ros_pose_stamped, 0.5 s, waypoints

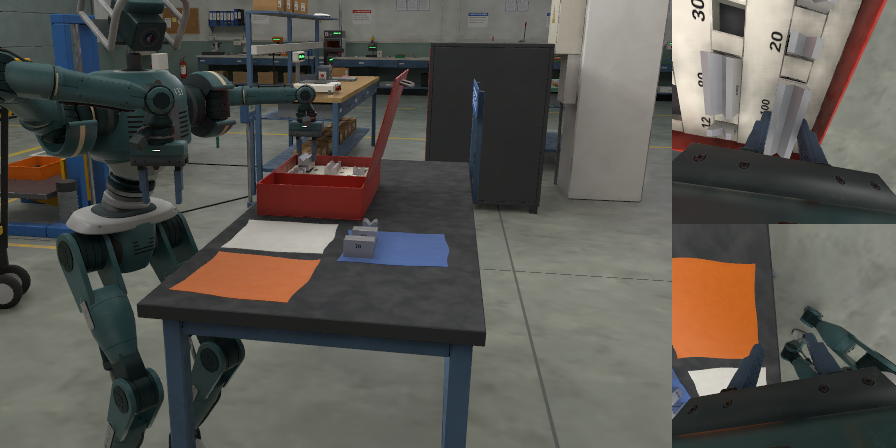R 344 -161 161, 0 0 -100, -76 -65 0, 59. L 38 630 101, 1 0 -100, -87 -50 -1, 36. Base. Camera 1499 -964 503, -62 74 -28, 77 64 1
right_pose: {position: {x: 0.3442, y: -0.1614, z: 0.1614}, orientation: {x: 0.907, y: -0.421, z: -0.001, w: 0.001}}
right_gripper: {position: 0.0590}
left_pose: {position: {x: 0.0384, y: 0.6300, z: 0.1014}, orientation: {x: -0.865, y: 0.502, z: -0.003, w: 0.002}}
left_gripper: {position: 0.0358}
base: {forward: 0.0000, left: 0.0000, turn_left: 0.000}

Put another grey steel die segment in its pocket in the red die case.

right_pose: {position: {x: 0.3444, y: -0.1622, z: 0.1611}, orientation: {x: 0.906, y: -0.423, z: -0.001, w: 0.002}}
right_gripper: {position: 0.0580}
left_pose: {position: {x: 0.0369, y: 0.6293, z: 0.0993}, orientation: {x: -0.867, y: 0.499, z: -0.003, w: 0.001}}
left_gripper: {position: 0.0001}
base: {forward: 0.0001, left: 0.0001, turn_left: 0.000}
